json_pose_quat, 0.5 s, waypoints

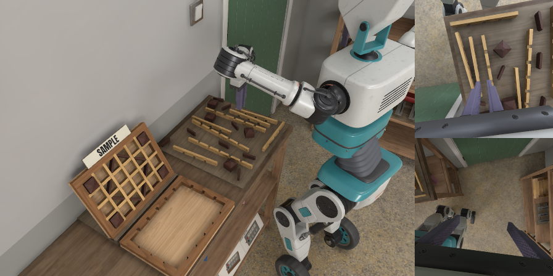R 297 -326 317, 0 0 -100, 0 -100 0, 128. L 465 166 91, 0 -1 -100, -31 95 0, 16. Base. Camera -425 1073 1070, 57 -46 -68, -63 -78 0
{"right": {"position": [0.297, -0.326, 0.317], "rotation": [0.001, -1.000, 0.001, 0.000], "gripper": 0.128}, "left": {"position": [0.465, 0.166, 0.091], "rotation": [0.002, 0.155, -0.988, 0.003], "gripper": 0.016}, "base": [0.000, 0.000, 0.000]}

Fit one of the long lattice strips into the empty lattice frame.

{"left": {"position": [0.469, 0.192, 0.064], "rotation": [0.000, 0.178, -0.984, 0.001]}}
